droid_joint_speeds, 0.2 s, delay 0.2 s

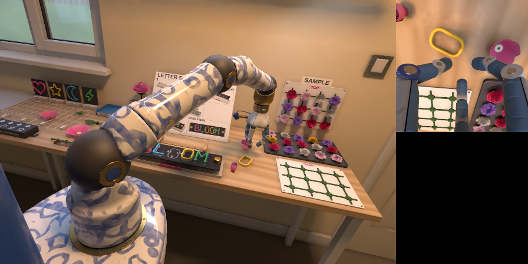R joints 33 63 4 48 -4 69 -6, 598 -331 85, 0 0 -100, 92 -40 0, 33, tips 0 -25 146, 22 12 146, -21 12 146. Torso joints 515. Base. Camera -229 -226 550, 87 14 -48, 20 -98 8

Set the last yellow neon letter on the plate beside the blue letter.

[0.00, 0.10, -0.01, 0.04, 0.00, -0.13, 0.00, 0.82, 0.000, 0.017, 0.000, -0.020, -0.009, 0.001, 0.020, -0.009, 0.001, 0.000, 0.000, 0.000, 0.00]
